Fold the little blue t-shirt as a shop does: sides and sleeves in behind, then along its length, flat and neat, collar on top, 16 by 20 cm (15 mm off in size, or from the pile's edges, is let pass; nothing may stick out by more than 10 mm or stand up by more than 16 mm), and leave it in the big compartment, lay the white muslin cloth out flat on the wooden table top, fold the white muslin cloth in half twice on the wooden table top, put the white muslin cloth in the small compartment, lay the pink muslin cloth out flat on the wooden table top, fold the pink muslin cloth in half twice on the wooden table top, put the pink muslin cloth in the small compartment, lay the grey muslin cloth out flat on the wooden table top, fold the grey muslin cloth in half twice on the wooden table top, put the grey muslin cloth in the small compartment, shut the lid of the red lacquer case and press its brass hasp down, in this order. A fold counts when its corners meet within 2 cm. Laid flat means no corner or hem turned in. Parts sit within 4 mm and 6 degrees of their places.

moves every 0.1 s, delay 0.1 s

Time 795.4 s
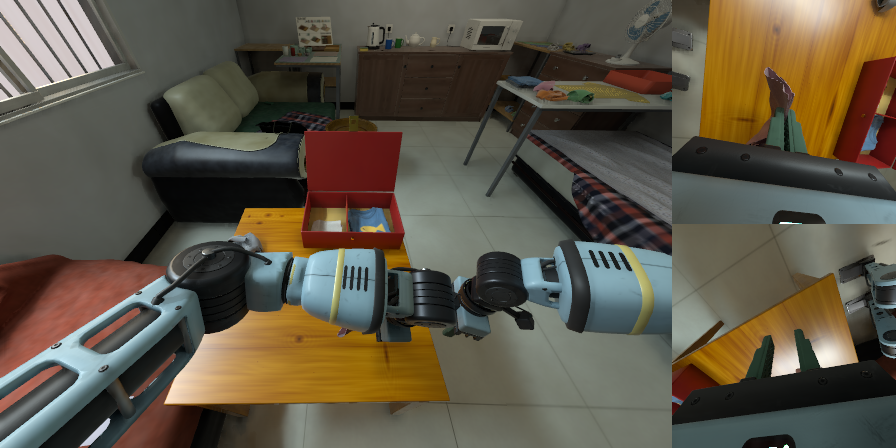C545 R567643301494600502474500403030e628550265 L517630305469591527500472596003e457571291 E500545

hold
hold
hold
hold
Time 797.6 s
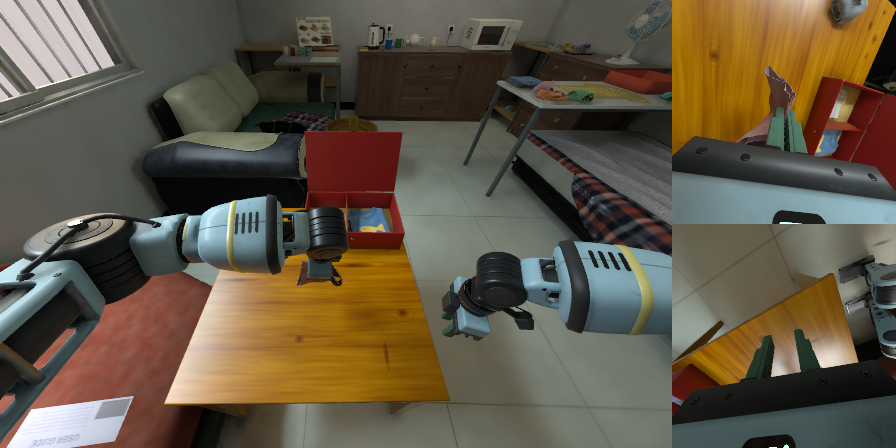C545 R567643301494600502474500403030e628550265 L484621336485593535500465594003e418562294 E500545

L476496521501501498500
L477496521501501497500
L477497520501501497500
L478497518501501498500
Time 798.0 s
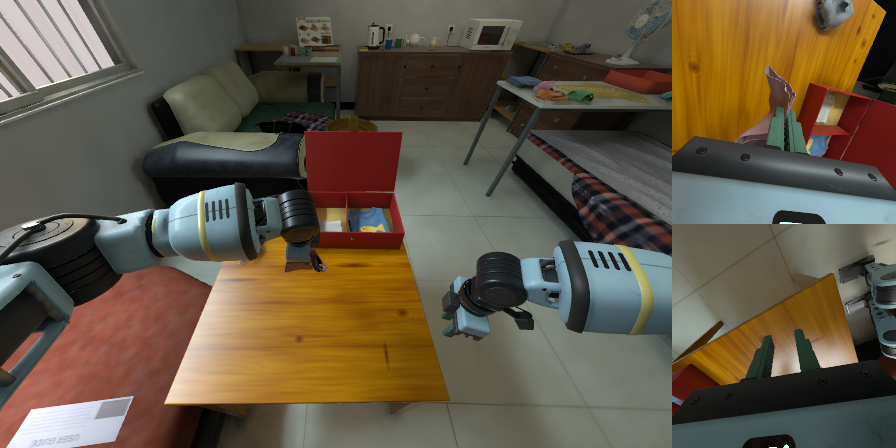C545 R567643301494600502474500403030e628550265 L474620345489593536500463593003e409560292 E500545

L483497514
L489498510501500499500
hold
L498500502
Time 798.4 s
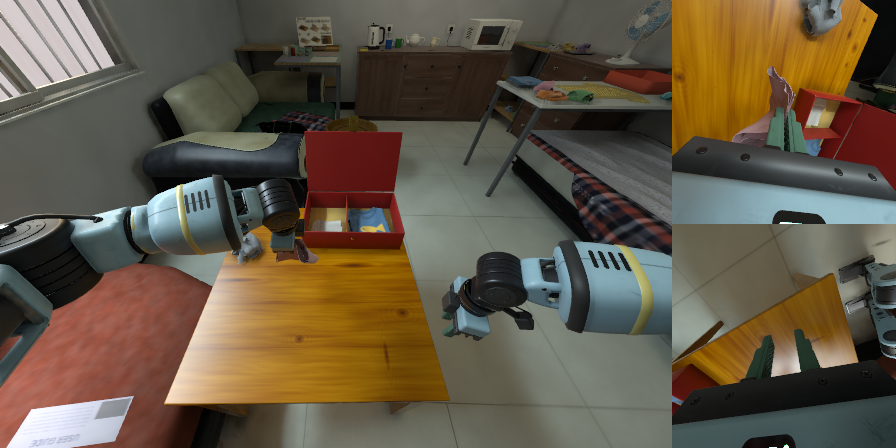C545 R567643301494600502474500403030e628550265 L467619351491592538499462593003e406560290 E500545

hold
hold
hold
hold
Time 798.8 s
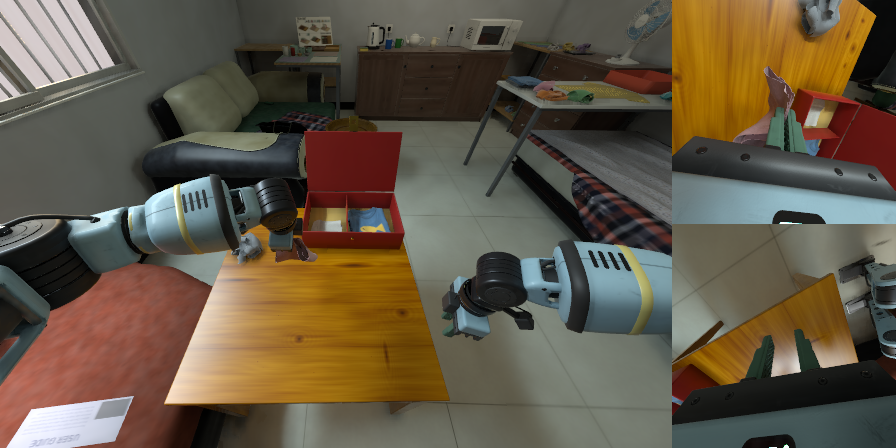C545 R567643301494600502474500403030e628550265 L467619351491592538499462593003e406560290 E500545

L499500499 B500500499
L497500499 B500500497
L495500499500499500500 B500500496
L494500499 B500500495
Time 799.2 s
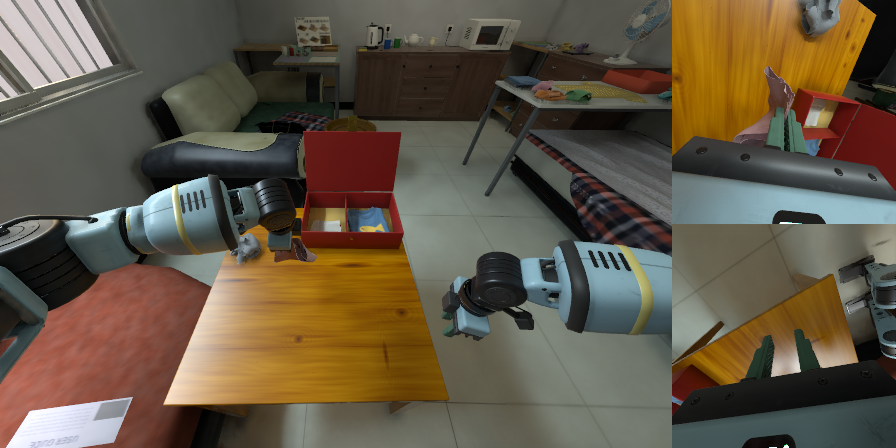C545 R567643301494600502474500403030e628550265 L466619350491592538499462593003e405560290 E500545

L493500498499499500500e495496499 B500500494
L492500498499498500500 B500500493
L491500498500498500500 B500500492
L490500497500498500500 B500500490
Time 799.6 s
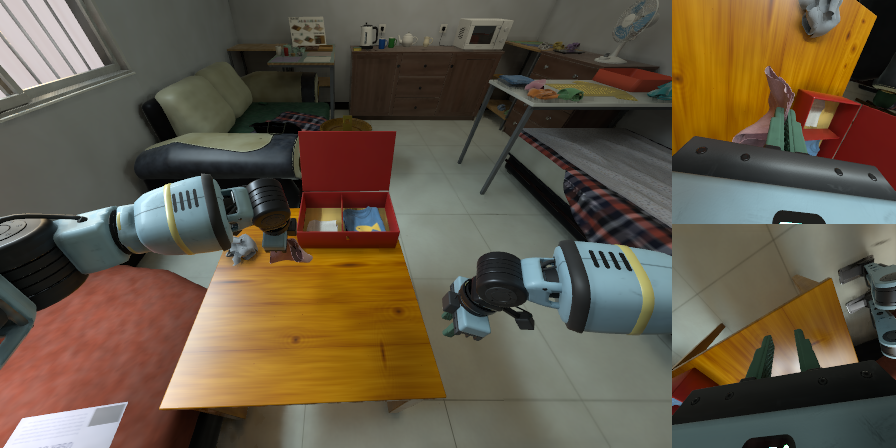C545 R567642301494600502474500403030e628550265 L462619350490592537497462593003e402559289 E500545

L489500497500498500500 B500500489
L488500497500498500500 B500500488
L487500496500497500500 B500500487
L485500496500497500500 B500501486
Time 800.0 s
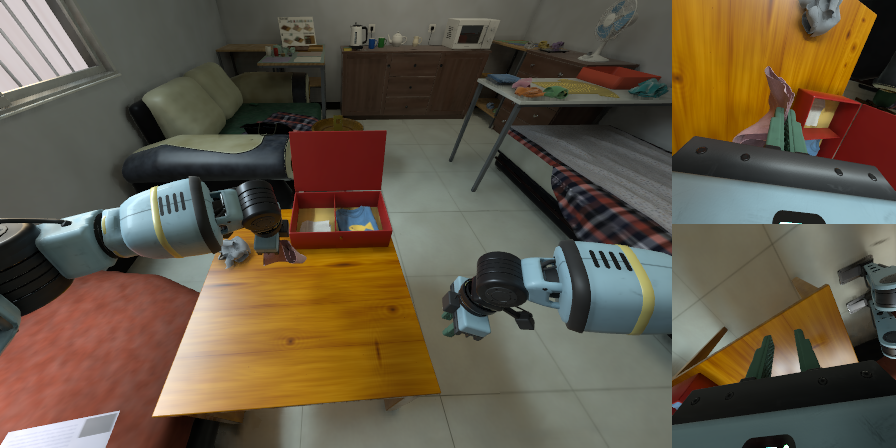C545 R567642301494600502474500403030e628550265 L457619348489592537493462592003e398559287 E500545

L485500495500497500500 B500501486
L483500495500497500500 B500500485
L483500494500497500500 B501500483
L483500494500496500500 B501500482
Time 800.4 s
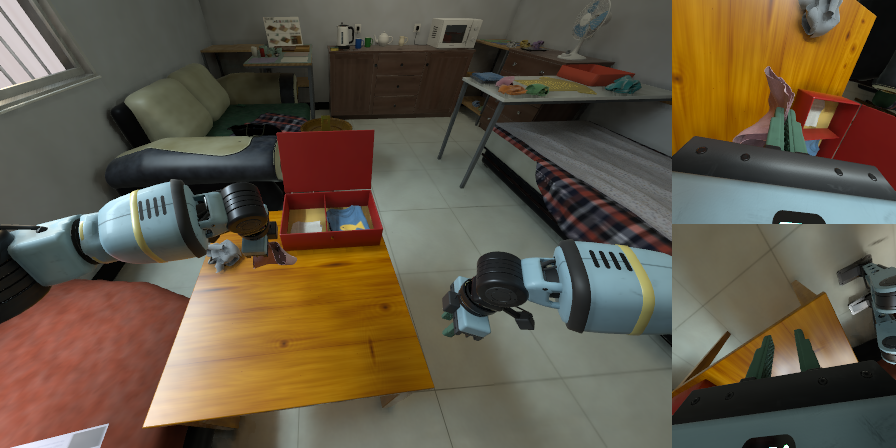C545 R567642301494600502474500403030e628550265 L450618346487592537489462592003e393559284 E500545

R500500500 L481501493499496500500 B500500482
L480501492499496500500 B500500481
L480500492500496500500e485495490 B500500480
L479500492500496500500 B500500479
